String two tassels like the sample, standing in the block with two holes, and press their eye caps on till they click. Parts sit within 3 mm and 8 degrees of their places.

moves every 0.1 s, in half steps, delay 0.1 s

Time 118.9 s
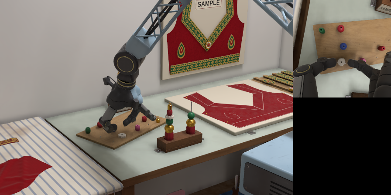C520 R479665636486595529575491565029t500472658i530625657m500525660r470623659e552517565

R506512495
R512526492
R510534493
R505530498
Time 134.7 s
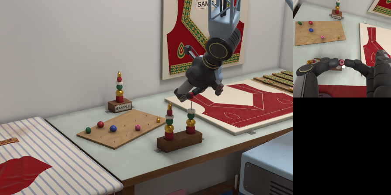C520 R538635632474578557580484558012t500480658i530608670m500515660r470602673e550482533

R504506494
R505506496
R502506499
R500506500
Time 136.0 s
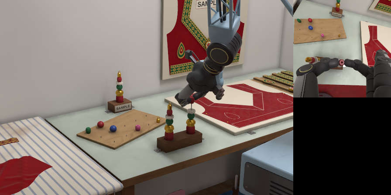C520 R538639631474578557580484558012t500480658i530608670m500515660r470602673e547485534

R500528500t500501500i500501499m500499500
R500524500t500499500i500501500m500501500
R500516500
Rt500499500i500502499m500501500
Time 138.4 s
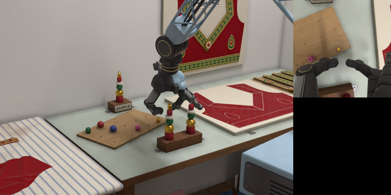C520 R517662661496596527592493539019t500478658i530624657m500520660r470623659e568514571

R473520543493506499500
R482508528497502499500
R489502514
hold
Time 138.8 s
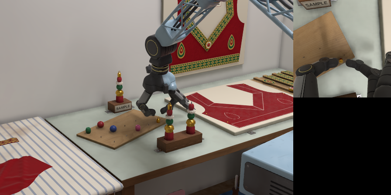C520 R512666669498598521593494536019t500478658i530624657m500520660r470623659e565529577

hold
hold
hold
hold
R505512491
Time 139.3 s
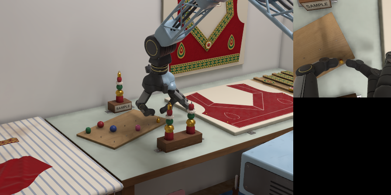C520 R512666669498598521593494536019t500478658i530624657m500520660r470623659e565530577

R508526483
R507534486
R503532492
R501520497
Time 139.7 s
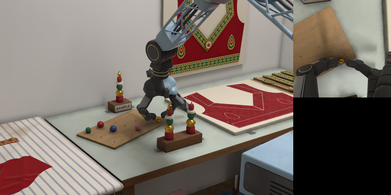C520 R513670667498598522593494536019t500478658i530624657m500520660r470623659e564530577

hold
hold
Rt500503500m500497500r500502498
Rt500505500m500495500
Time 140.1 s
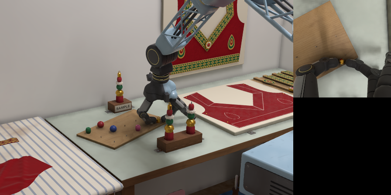C520 R513673667498598521593494536018t500478658i530624657m500520660r470623659e564532577

hold
Rt500504500m500495500
Rt500499500m500499500
Rt500501499i500498502m500496498r500501499
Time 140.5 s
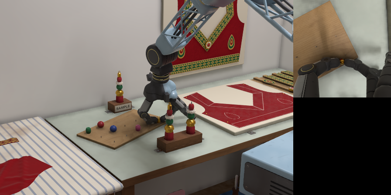C520 R513672667498598522593494536010t500482658i530624657m500516660r470622659e564532577

Rt500503497i500493506m500492495r500498502
Rt500506496m500489494r500494505
R500496500i500492506r500491507
R500492500t500504498i500492506m500493497r500491507
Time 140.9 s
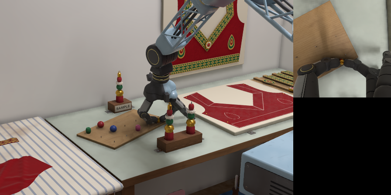C520 R513672667498598522593494536008t500482657i530618663m500514659r470616665e564532577

R502484499t500502500i500492506m500497499r500493505
R502476499i500492505
R506466493i500492505r500499500
R512458479i500492505m500496498e518454487
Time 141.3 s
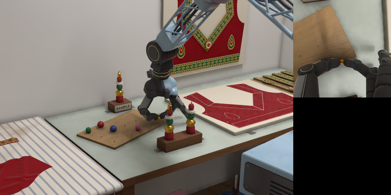C520 R513668666498598522593494536009t500482657i530608669m500514660r470609670e565528576

R525444463i500492505r500498501
R537430446r500495503
R545422434m500495498r500493504
R549424428t500504498i500498501m500494497
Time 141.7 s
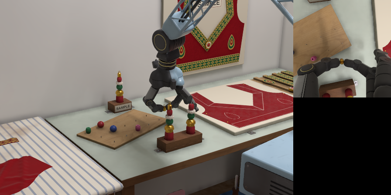C520 R519656658498597522593494536009t500482658i530601674m500514660r470606671e569515571

R552428426t500505498i500498501m500493497r500495502e540406447
R552430426t500505497m500492496r500496502e542412446
R553436423t500506497i500498501m500491495r500495502e540416443
R553444423m500490495r500495502e535424442
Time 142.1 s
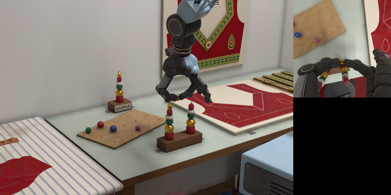C520 R531639640497597523593494536008t500483657i530599675m500514659r470599674e578490557

R546460431e530440449
R536476449t500507497i500498500m500489495e523460463
R523490468e515478480
R512496483t500506498i500498501m500491496r500499501e507490492
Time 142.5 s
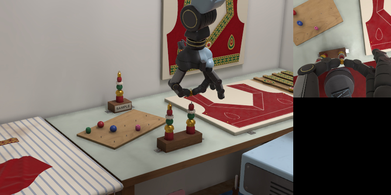C520 R539633629498597522593494536007t500483657i530596675m500514660r470595676e583480548

R503498492t500503499i500497501m500494498r500498501e504496498
R501500497t500502499i500499501m500495498r500499500
Rr500501499
Ri500502499r500503499
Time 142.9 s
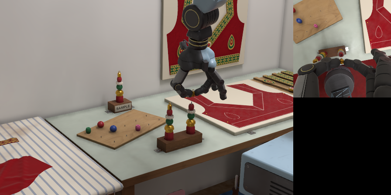C520 R540633628498598522593494536008t500482658i530595676m500514660r470594676e583480548

Ri500502499r500503499
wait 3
R498500501
R498502505
R497504508
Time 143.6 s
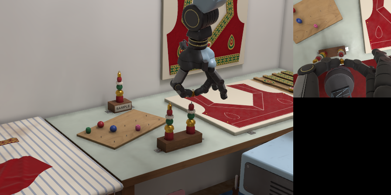C520 R539633628498598522593494536008t500482658i530597675m500514660r470597675e583480548

R497506508
R498508505
R497510503
R499512503
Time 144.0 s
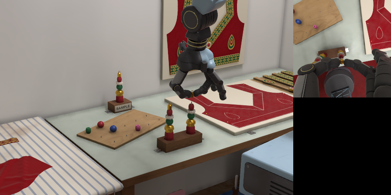C520 R539635630498598521593494536008t500482658i530597675m500514660r470597675e583481549

R501512502
R501510502
R500508500
R500506500
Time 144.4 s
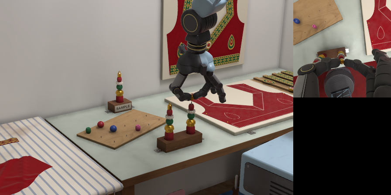C520 R539637630498598521593494536008t500482658i530597675m500514660r470597675e582483551

R500506500
R500508500
R500510500
R500510500
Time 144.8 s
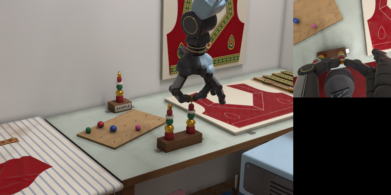C520 R539639630498598521593494536008t500482658i530597675m500514660r470597675e581484551

R500510500
R500508500
hold
R500500500t500503499m500494497
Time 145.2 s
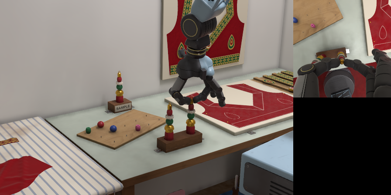C520 R539640630498598522593494536008t500482657i530597675m500514660r470597675e580485552

Ri500499500r500499500
R500500500
Ri500498501r500498501
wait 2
Rm500495498
R500498500t500501500m500499500
Rt500499500i500501499m500501500r500501499
hold
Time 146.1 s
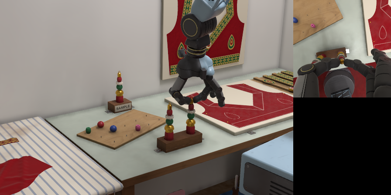C520 R539640630498598522593494536009t500482658i530595676m500515661r470595676e580484552

Rt500499499m500501499
R500498500t500498500
R500488500493500499500t500498500m500502500
R501476502483502497500t500498500
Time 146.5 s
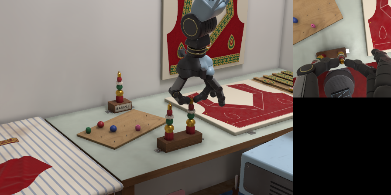C520 R539640630498598521593494536012t500480658i530596675m500516660r470596675e580484552

R502478504472502495500i500503499r500504499
R500486504467500495500t500502500i500529481m500498500r500529482
R499496503477500497500t500506500m500495500
R500500500i500523484
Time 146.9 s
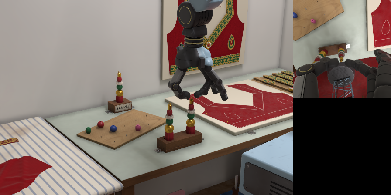C520 R539636630502600501593498536011t500481658i530616664m500516660r470617663e586489558

Rm500495500
Rt500504500m500495500
Rt500503500m500495500
Rt500504500m500495500
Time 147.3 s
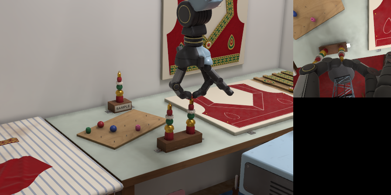C520 R539636630502600501593498536001t500486658i530625657m500510660r470623659e587490559

R500500500t500504500
R500506500t500504500
R500512500t500501499i500499501m500497498r500501499
R500514500t500501498i500494505m500495497r500498501
